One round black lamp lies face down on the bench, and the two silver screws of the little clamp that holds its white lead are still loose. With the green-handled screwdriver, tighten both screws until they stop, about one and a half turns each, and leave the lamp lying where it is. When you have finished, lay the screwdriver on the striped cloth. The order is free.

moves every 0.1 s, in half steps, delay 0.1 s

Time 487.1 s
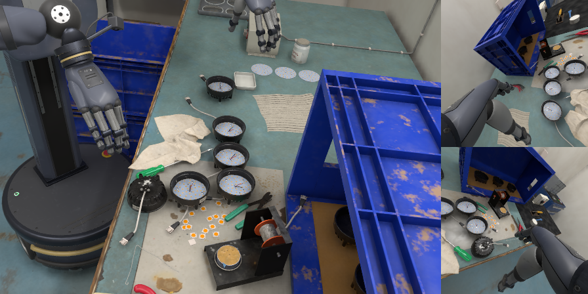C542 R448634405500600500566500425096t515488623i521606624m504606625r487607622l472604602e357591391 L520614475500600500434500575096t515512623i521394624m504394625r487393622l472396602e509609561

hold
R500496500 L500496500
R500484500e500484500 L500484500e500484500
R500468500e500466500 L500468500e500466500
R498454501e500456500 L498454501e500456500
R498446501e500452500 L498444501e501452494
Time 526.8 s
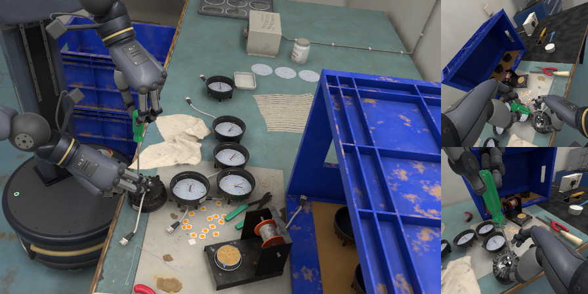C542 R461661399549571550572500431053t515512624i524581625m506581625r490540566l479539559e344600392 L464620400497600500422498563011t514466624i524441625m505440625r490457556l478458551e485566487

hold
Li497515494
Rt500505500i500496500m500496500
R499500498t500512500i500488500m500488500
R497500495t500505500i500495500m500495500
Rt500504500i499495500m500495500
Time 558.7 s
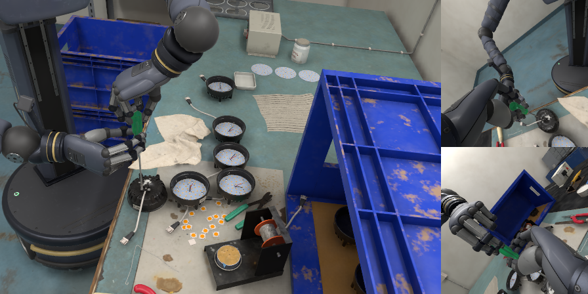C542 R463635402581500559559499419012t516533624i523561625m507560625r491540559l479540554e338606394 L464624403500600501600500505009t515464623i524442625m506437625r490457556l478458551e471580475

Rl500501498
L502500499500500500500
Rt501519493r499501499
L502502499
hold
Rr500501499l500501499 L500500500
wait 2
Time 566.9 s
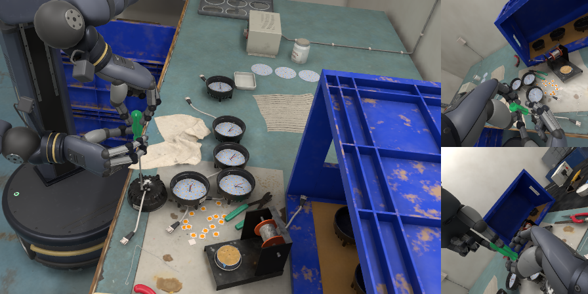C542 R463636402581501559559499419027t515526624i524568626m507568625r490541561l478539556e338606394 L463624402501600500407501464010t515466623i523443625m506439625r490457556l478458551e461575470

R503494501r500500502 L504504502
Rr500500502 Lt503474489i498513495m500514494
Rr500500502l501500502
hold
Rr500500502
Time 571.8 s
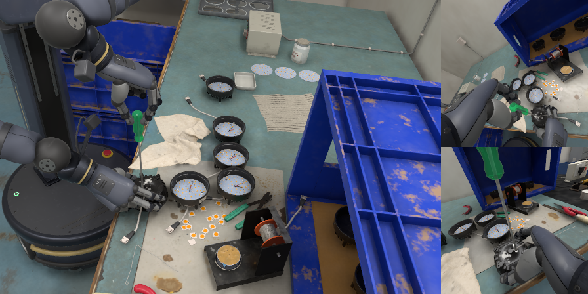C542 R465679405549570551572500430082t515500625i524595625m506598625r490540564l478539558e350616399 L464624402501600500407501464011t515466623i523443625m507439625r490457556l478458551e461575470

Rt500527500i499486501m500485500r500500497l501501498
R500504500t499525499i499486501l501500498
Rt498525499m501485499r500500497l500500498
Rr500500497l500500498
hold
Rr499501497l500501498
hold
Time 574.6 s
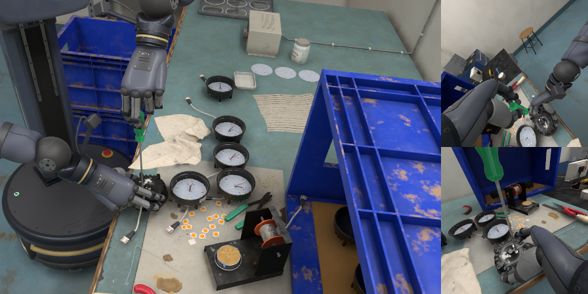C542 R465678405549570552572501430079t516502625i524593626m506597625r490543556l478542551e350616399 L464624403500600499515501599008t519464623i524443624m505440624r490457556l478458551e498580502

L503510501503578501500
L503512501503586501500t493476489m500513494
L500512500503568501500
L498512501501536502500
L501510502
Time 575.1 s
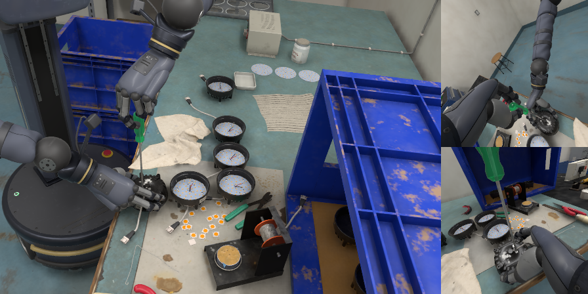C542 R465678405549570552572501430079t516502625i524593626m506597625r490543556l478542551e350616399 L464624403501600500567500574008t519464623i524443624m505440624r490457556l478458551e494585496

Lt492476489i497514494
Rt494525498
L503510501502486499500
L503510501502458499500t491476489m501514494
L502510503502438499500
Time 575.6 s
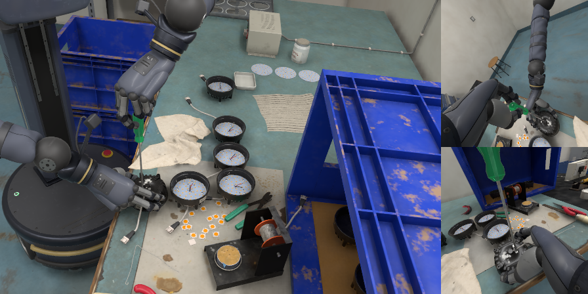C542 R465678405549570552572501430079t516501625i524593626m506597625r490543556l478542551e350616399 L464624403500600499564500577007t518464623i524444624m504439624r490457556l478458551e495585498

L502510503501430502500
L501510502501444502500i498510496m500516493e512476514
L500510500500472500500t497477490m500517492e505488508
Li499506498m500518492e501498502
L503510501503498501500
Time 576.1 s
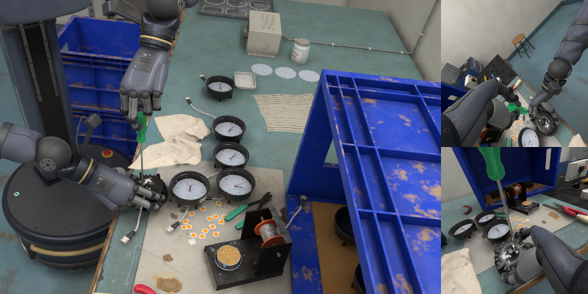C542 R465678405549570552572501430079t515501625i524593626m506597625r490543556l478542551e350616399 L464624403501600499527501596006t510464622i523449622m505436625r490457556l478458551e498581502

Lt501478491i499503499
L501510502
R502500499500500500500
hold
Lt502478491
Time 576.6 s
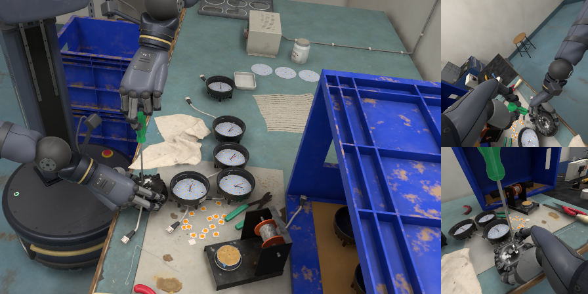C542 R466678405549570552571502430078t514501624i524593626m506597625r490543556l478542551e350615399 L464624403500600499526501597007t511464622i523448623m506436625r490457556l478458551e498580502

R499502498
Rt497523500i500489501m501487500
Rt498510500i500495500m501494500 Lt502479492
Rt500499500i500501500m500501500
Rt500498500i499502500m500502500
Rt499497500i499503500m500503500 Lt503479492
Rt499497500i500503500m500504500 Li499503499
Rt499491499i500504500m500507500r500499502l500499501 Lt504479492
Ri500504500m500504500r500498506l500498505
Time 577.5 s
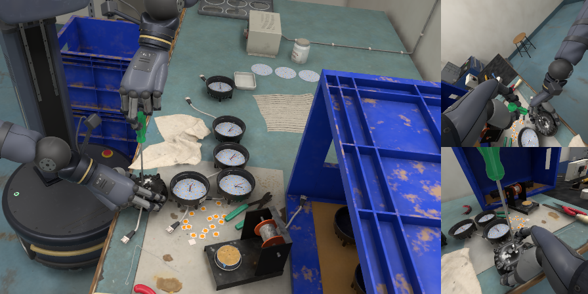C542 R465678405549570552572501430087t514497624i524597626m506601625r490543556l478542551e350615399 L464624403500600499526501597007t512464623i523448623m506436625r490457556l478458551e498580502

Rt501495500i500505500m500501500r500499505l500499504
Rr500499503l501498504
Rt501503501i499500500r500499506l501499505
R499486498t500507501i499495500m500495500
R497468495497500499500t500508501i500494500m500494500
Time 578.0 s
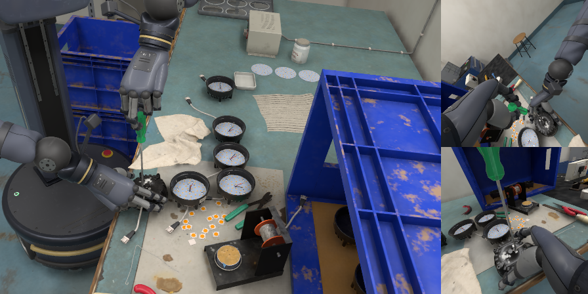C542 R465678405549570552572501430096t515491624i524601626m506604625r490540564l479539557e350616399 L464624403500600499526501597007t512464623i523448623m506436625r490457556l478458551e498580502

R493454493t500510500i500491500m500488500 L499510503t504480492i499503498
R491452494500500500500t500502500i500499500m500498500 L498510504
R493456493504500495500t500498500i500500499m500499500 L499510506
R495464492509502489500t500505500i500494500 L499510506t505478491m499519491
R492464491515504483500t500510500i500489500 L499510506
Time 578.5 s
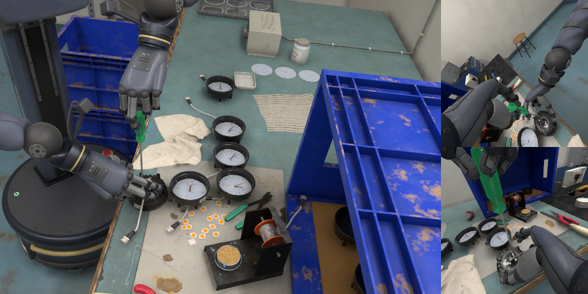C542 R463666403552567552571499430081t515499625i524594625m506596625r490540566l479539559e344611396 L463624404500600499526501597007t513464623i523448623m506437625r490457556l478458551e498580502

R489460491518506481500t500509499i500487500 L497510507t505477490i499504498
R489456491519506478500t500508499i500489500 Lt504475490i498507498m501520491
R490456492519506478500t500509500i500488500 Lt503474489i498508497
R492458491519506478500t500511500i500488500 Lm500521491
R493460493519506478500t500510500i500495500 Lt503475489i498507497m498518492
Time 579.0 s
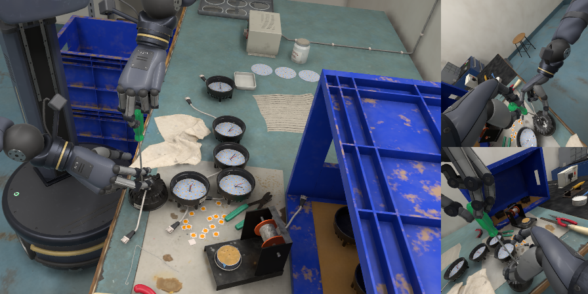C542 R461655401565548558567498426058t515513624i524576626m506596625r490540566l479539559e339606394 L463624404500600499526501597007t514464623i523447623m507437625r490457556l478458551e498580502

R494460494521506477500t500509500i500495500 Lt504476490m499520491
R493462497521504477500t500502500m500496500r500500499
R494462499519504478500t500498500i500499500m500499500r499500500
R496464501519506478500t500502500i500498500m500492500 Lt503477491i499505498
R498464501519506478500m500488500
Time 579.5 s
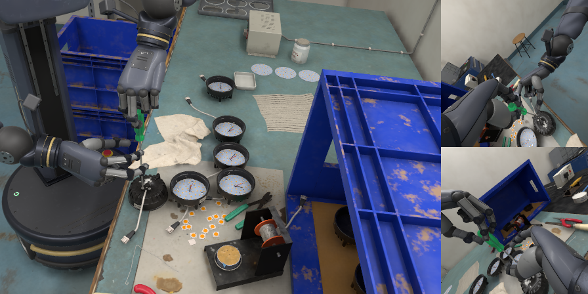C542 R460642400577520561562498422047t515520625i524570626m506593626r490540566l479539559e336601393 L463624404500600499526501597006t514464623i523448623m502438625r490457556l478458551e498580502

R502466503519506478500t500503500i500498500 Lm503518492
R513476508516506480500t500503500m500488500r501500500
R522488515512504485500t500503500m500488500 Lt502478491
R518496512507502493500m500488500 Lm500516493
Rt500504499i500497499m500499499 Lt501479491i499505498m500515493
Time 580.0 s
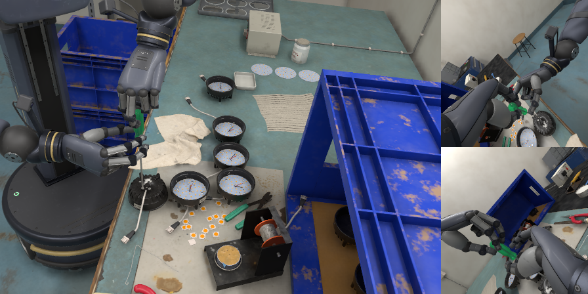C542 R463635402581501559559499419032t515525625i524568625m506576626r490540566l479539559e337606394 L463624404500600499526501597007t515464623i523447623m506438625r490457556l478458551e498580502

Rt500511498i500494499m500498499r500500498l500501498
Rt499500500i501500500m500496500r499500500l500500501 Lt501480492i499504498m500518492
R502502499t500503500i500499500m500495500r500500499l501500500
Rt501507498i499496499m500492499r500501498l500500498
Rt502518495i498490498m500491497r500500497l501500497 Lt502479491i498505498m500519491
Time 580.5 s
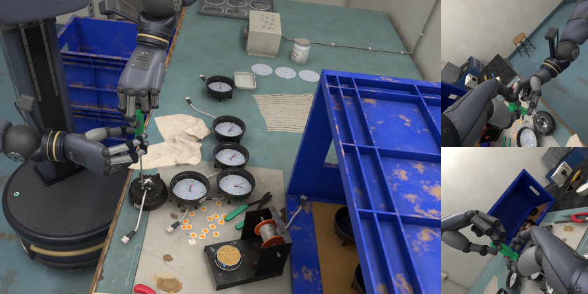C542 R463636403581501559559499419020t515531624i524565625m506568625r490540565l479539559e338607395 L463624404500600499526501597007t515464623i524447623m505437625r490457556l478458551e498580502

Rt500497501i500501501m500500501r500500499l500500499
Rm500498502r500499503l500500502
Rt500499500i501500500m500501501r500500503 Lt502478491m499517492
Rt501511497i500494498m500494498r500501500l500501500
Rt502521493i499489497m500491496r500500497l501500497
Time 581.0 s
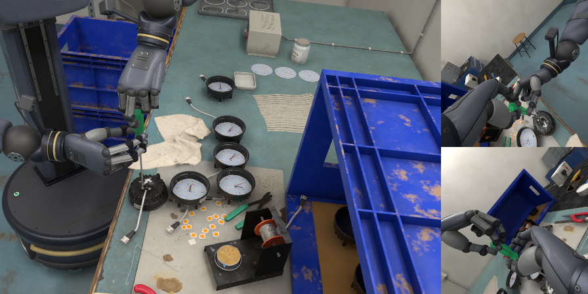C542 R463636403581501559559499419018t516531624i524564625m506564625r490540566l479539559e338607395 L463624404500600499526501597007t514464623i523447623m507437625r490457556l478458551e498580502

Rt499497501i500501501m500496501r500500501l500500501
Rt500501500i499499500m500500501r500500501
Rt500509497i499495498m500497498r500501500l500500501 Lt503477491m498519491
Rt502520493i499490497m500493496r500500497l501500497
Rt502520493i499490497m500492496l501500497
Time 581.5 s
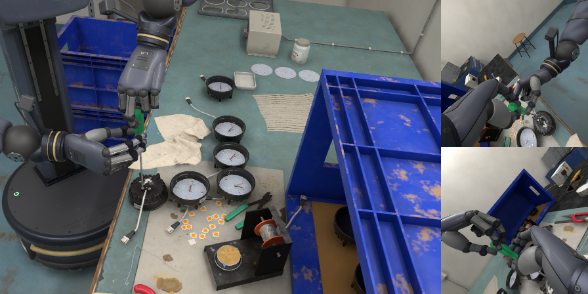C542 R463636403581501559559499419013t516534623i523562625m506562625r490541565l479539559e338607395 L463624404500600499526501597007t514464623i523447623m506437625r490457556l478458551e498580502

Rt502519493m499491497r500500497
Ri498489496r500500497l500500498
Rm499491496l500500498
R502504499r500500497l500501498
R502506499t502519493i499490497l500501498
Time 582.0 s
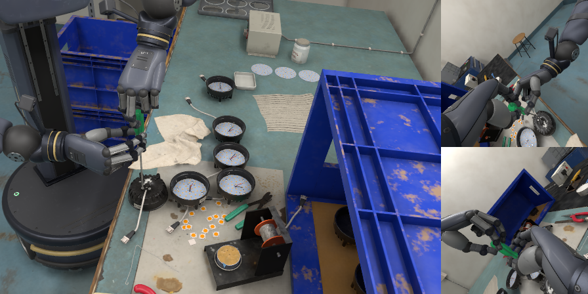C542 R463636403581501559559499419012t516535623i523562625m506561625r491540560l479539555e338607395 L463624404500600499526501597007t514464623i523447623m505437625r490457556l478458551e498580502

Rr499501497l500501498
R500504500500500500500
Rt501519493l500501498
Rr500501498 L502502499500500500500
hold
L502502499t504477490m500520490
R500504500
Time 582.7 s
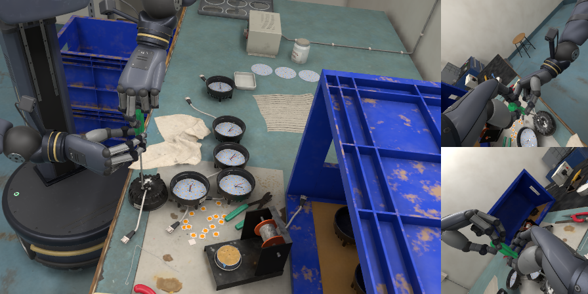C542 R463636403581500559559499419011t516535623i523562625m506561624r490542556l478541551e338607395 L463624404501600499526501597007t514464623i523447623m505437625r490457556l478458551e498580502

hold
L500500500
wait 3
Lt502485495i499503499m499512495
Lt500497499i500501500m500502499
Lt500501500i500499500m500499500
Lt500503500i500497500m501498500
Lt500503500i500496500m500497500
Lt501506500i501491501m500496500r500501501l500501501
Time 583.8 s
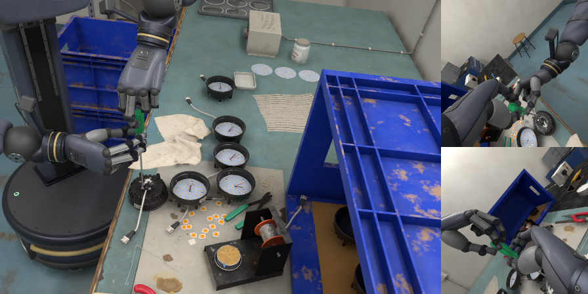C542 R463636403581500559559499419011t516535623i523562625m506561624r490542556l478541551e338607395 L463624404500600499526501597012t514467623i523446624m507434625r490457556l478458551e498580502

Lt501506501i501488501m500495500r500501502l500500503
Li500489501m500498500r500502506l500501504
Li500494501m500502500r500501504l501503504
Lr500501507l501502505
L503502498r500501505
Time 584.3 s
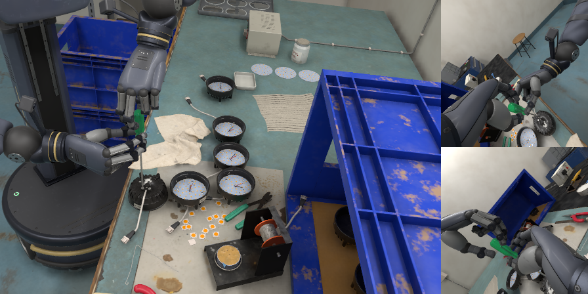C542 R463636403581500559559499419011t516535623i523562625m506561624r490542556l478541551e338607395 L463624404500600499526501597026t515473624i524433625m507431625r490459561l478460555e498580502

L507502496503500501500
L508504495504486502500l500500502
L505502497503454501500r500500501e497496495
Rt500519493r500501500 L500500500502426499500
L500498500499410498500
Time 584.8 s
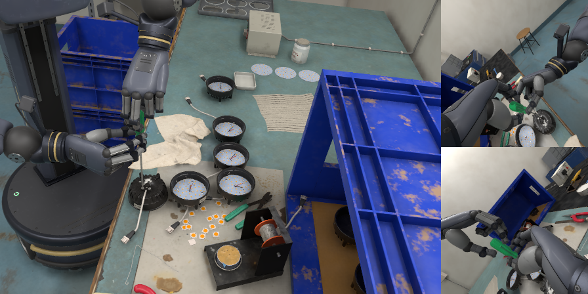C542 R463636403581500559559499419011t516535623i523562625m506561624r490542556l478541551e338607395 L464625404500600501512499599026t515473624i524432625m507433625r490460566l479461559e498580501

L499500498499402498500
L499500498499400498500
L501500497502400499500e450488439
L502500499502400499500
L500500500501400497500
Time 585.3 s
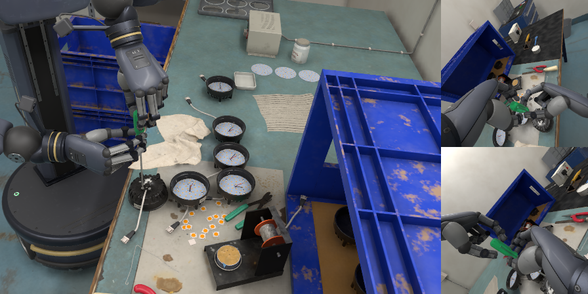C542 R463636403581500559559499419011t516535623i523562625m506561624r490543556l478541551e338606395 L464624403499600501425499566026t515473624i524432625m507433625r490460566l479461560e487576488

Re499502498 L498504501501400497500e425502434
L499502498502398499500e419496439
Re498504501 L499502498502400499500e414484442
L498502501500408500500
L499500503500440500500
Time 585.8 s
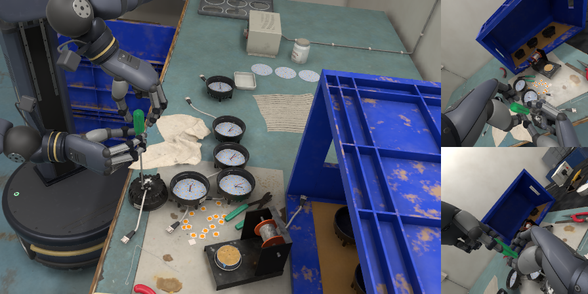C542 R463636403581500559559499419011t516535623i523562625m506561624r490543556l478541551e338607395 L464625403500600501402500481026t515473624i524432625m507433625r490460566l479461560e466575472

hold
L503500501
Rt499518493
hold
L498498497t501495499i499502499m500502499r500500499l500500499
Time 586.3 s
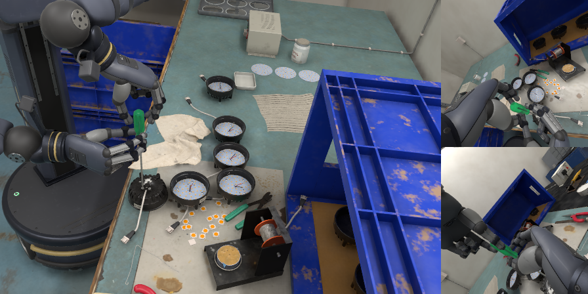C542 R463636403581500559559499419011t516535623i523562625m506561624r490543556l478541551e338607395 L464624404499600501407500464026t515473624i524432625m507433625r490460566l479461560e463576471

L499496496t500497500i500503500m500503500r499500500l501500500
Lt500491500i500511500m500510500
Lt501492498i500503499m499504499r500500499l500500499
Lt502480493i498508497m499508496r500500497l500500498
Lt504470486i498510495m499511493l501500497
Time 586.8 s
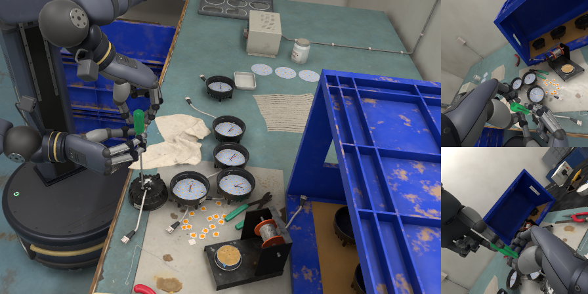C542 R463636403581500559559499419011t516535623i523562625m506561624r490543556l478541551e338607395 L464624403499600501407500464015t515468624i524438625m506438625r490460565l479461559e463576471

Li498512496m499512494r500500497
Lt503472488i498514496m499514494r500500497l501499497
Li498514495
Lr500500497l500500498
Lt502479492i499510497m501511496r500499497l500500498
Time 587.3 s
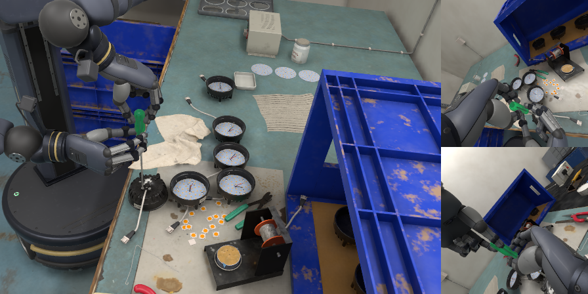C542 R463636403581500559559499419011t516535623i523562625m506561624r490543556l478541551e338607395 L464624403500600501407500464012t515466623i524439624m505439624r490460561l479460555e463576471

Lt501481493i498508497m501509496l500500498
Lr500499497l500499498
L500500500l500499498
hold
Lr500499499l500499499
hold
L501498502
Lr499499499
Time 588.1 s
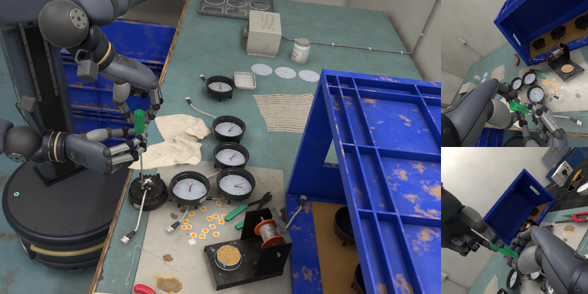C542 R463636403581500559559499419011t516535623i523562625m506561624r490543556l478541551e338607395 L464624403500600501407500464012t515466624i523439624m506439624r490458556l478459551e463576471

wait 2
L500502500
Rt499514495i499493497m500493497 L500504500
Rt499505498i500497499m500498499
Rt500499500i500501500m500501500 Lt501477491i499509497m500511495r500499500
Rt500498500i500502500m500502500 Lt502474489i499511496m499512494
Rt500497500i500503500m500503500 Lt502471487i498512495m499514493
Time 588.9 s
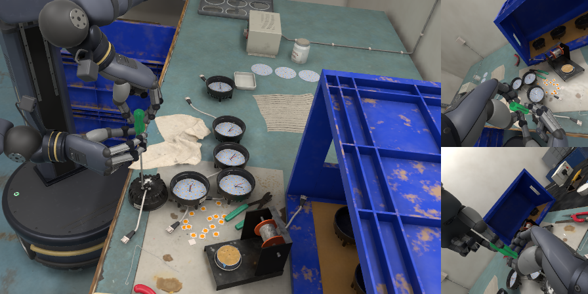C542 R463636403581500559559499419014t516534624i524563625m506563625r490543556l478541551e338607395 L464624403500600501407500464012t515466623i523439624m506439624r490457556l478459551e463576471

Rt500496500i500504500m500504500
Ri500503500m500503500 Lt503471487i498513495m500516493
Rt500496500r500500503l500499501 Lt503471487
Rt499497500i500501500m500501500r500499504l500498505
R502496499t499497500r500498507
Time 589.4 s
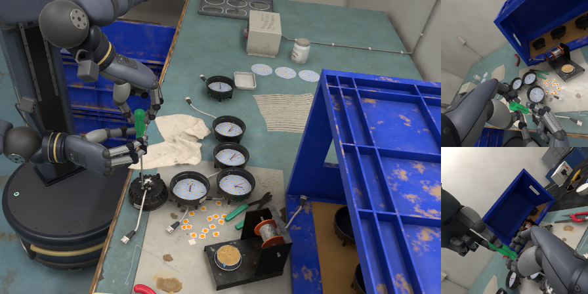C542 R463636403581501559559499419022t516529624i524567625m506567625r490542557l478541551e338607395 L464624403500600501407500464012t514466623i524440624m507438625r490457556l478459551e463576471

R502494499t499498501l500499503
Rm500501501r500500503l501500502
Rr500500502l501500502
R500500500r500500502
Rl500500502
R499502498t500496500i500504501m500504500r500500502l500500502
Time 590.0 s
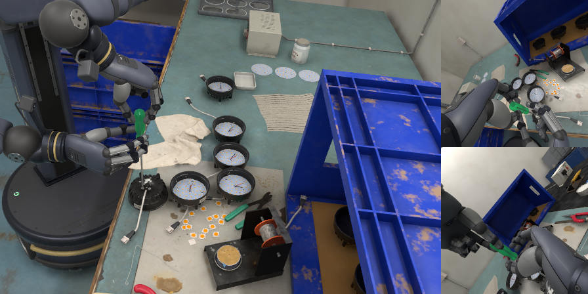C542 R463636402581501559559499419027t515526625i524567625m507568626r490541565l479539558e338607395 L464624403500600501407500464012t514466623i524440624m507438625r490457556l478459551e463576471

R490506492496498505500t500488500i500512501m500512500
R484512487491498511500t500480500i500520500m500520500
R480518484487496516500t500474500i500525500m500525500
R482522488485494517500t500474499i500524499m500526499
R489524491485494517500t500480498i500517499m500519499
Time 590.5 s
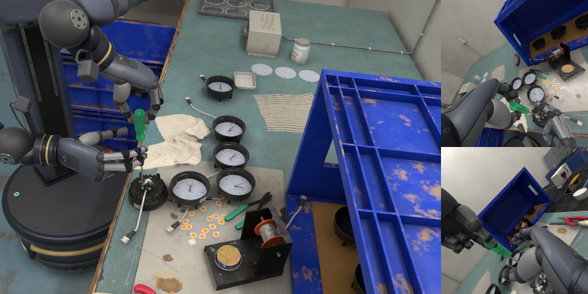C542 R459639400579512560561499421073t515503625i524591626m507591626r490541566l479539559e336604394 L464624403500600501407500464012t514466623i524440624m507438625r490457556l478459551e463576471

R497524495483496518500
R502524499483496518500i500505499
R504524502484494520500
R505524504484494520500
R508524504483496518500
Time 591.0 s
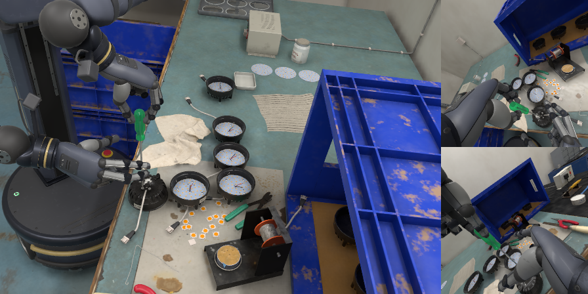C542 R459646399572533561565498424096t515488623i524605625m507606625r490541566l479539559e336599392 L464624403500600501407500464012t514466623i524440624m507438625r490457556l478459551e463576471

R509524506483496518500
R509526506486494519500
R512524507486494519500
R512524507483496518500 Lt504470487i498512497m498517492
R510530508483496518500
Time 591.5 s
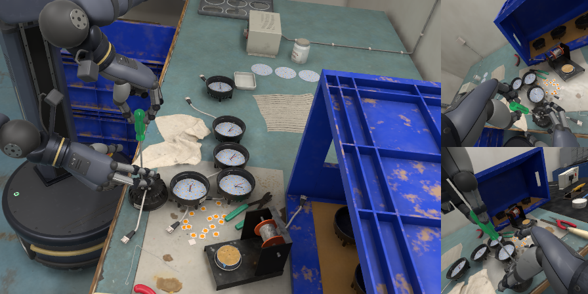C542 R461654401562553558569499427096t515488623i524605625m507606625r490541566l479539559e339601393 L464624403500600501407500464012t514466623i524440624m507438625r490457556l478459551e463576471

R509530503483496518500
R513534506483496518500
R514542510487496516500 L502504499500500500500
R511542509492496510500
R507538507496498505500 Lt504472487i497512495
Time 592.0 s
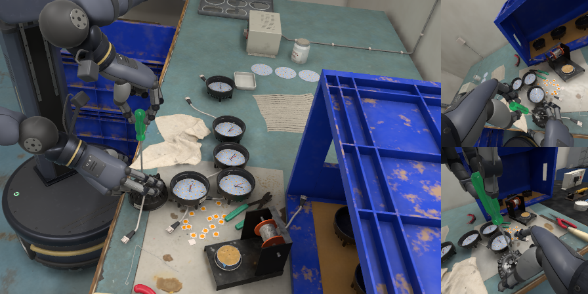C542 R463665403550570551572500431096t515488623i524605625m507606625r490541566l479539559e345608395 L464624403500600501407500464011t514465623i524440625m506438625r490457556l478459551e463576471

R506530506
R505526504
R505526504
R506530506
R506532506 Lt504471487
